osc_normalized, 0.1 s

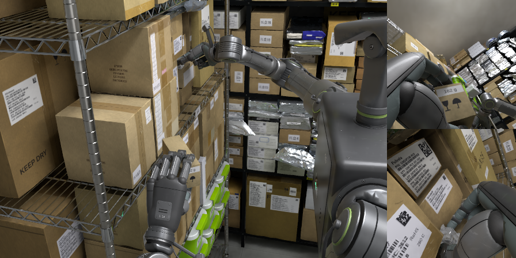R 606 -588 1379, 90 -5 -44, -6 -100 0, 14, tips 17 33 148, 18 76 150, 8 53 77, -12 49 69, -26 48 63. L 452 12 1286, -7 -100 -1, 3 1 -100, 62, tips 18 -14 148, 25 -94 149, 5 -95 149, -15 -94 145, -33 -91 130. Camera 253 832 1821, 19 -87 -44, -98 -20 -3

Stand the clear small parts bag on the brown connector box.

[-0.041, 0.010, 0.015, -0.011, -0.013, -0.014, 1.00, 0.000, 0.000, 0.000, 0.000, 0.000, 0.000, 0.000, 0.000, 0.000, 0.002, 0.011, -0.003, -0.005, 0.011, -0.010, 0.000, 0.000, 0.000, 0.000, 0.000, 0.000, 0.17, 0.000, 0.000, 0.000, 0.000, 0.000, 0.000, 0.000, 0.000, 0.000, 0.000, 0.000, 0.000, 0.000, 0.000, 0.000]
